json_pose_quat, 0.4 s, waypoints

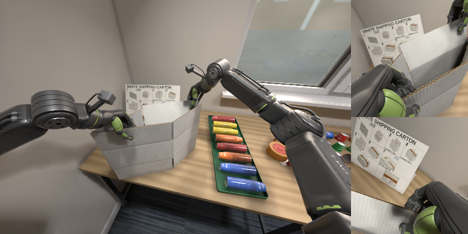R 615 -123 296, -15 31 -94, 99 2 -15, 27, tips 15 26 124, 21 68 125, 4 67 125, -13 68 121, -27 71 110. L 428 132 303, -4 -40 -91, -100 2 4, 24, tips 15 -28 124, 21 -66 125, 4 -67 125, -12 -67 122, -27 -69 109. Base. Head -5 38. Camera 110 -7 618, 79 -6 -61, -8 -100 0
{"right": {"position": [0.615, -0.123, 0.296], "rotation": [0.163, -0.698, -0.695, -0.058], "gripper": 0.027, "thumb": [0.015, 0.026, 0.124], "index": [0.021, 0.068, 0.125], "middle": [0.004, 0.067, 0.125], "ring": [-0.013, 0.068, 0.121], "little": [-0.027, 0.071, 0.110]}, "left": {"position": [0.428, 0.132, 0.303], "rotation": [0.161, 0.688, -0.696, 0.132], "gripper": 0.024, "thumb": [0.015, -0.028, 0.124], "index": [0.021, -0.066, 0.125], "middle": [0.004, -0.067, 0.125], "ring": [-0.012, -0.067, 0.122], "little": [-0.027, -0.069, 0.109]}, "base": [0.000, 0.000, 0.000], "head": [-0.082, 0.659]}

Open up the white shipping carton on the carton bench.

{"right": {"position": [0.614, -0.122, 0.297], "rotation": [0.157, -0.735, -0.657, -0.068], "gripper": 0.017, "thumb": [0.016, 0.033, 0.123], "index": [0.021, 0.065, 0.125], "middle": [0.004, 0.063, 0.125], "ring": [-0.013, 0.064, 0.121], "little": [-0.027, 0.065, 0.110]}, "left": {"position": [0.426, 0.133, 0.303], "rotation": [0.174, 0.686, -0.697, 0.118], "gripper": 0.000, "thumb": [0.019, -0.063, 0.109], "index": [0.020, -0.048, 0.119], "middle": [0.005, -0.057, 0.121], "ring": [-0.012, -0.061, 0.122], "little": [-0.027, -0.063, 0.109]}, "head": [-0.098, 0.659]}
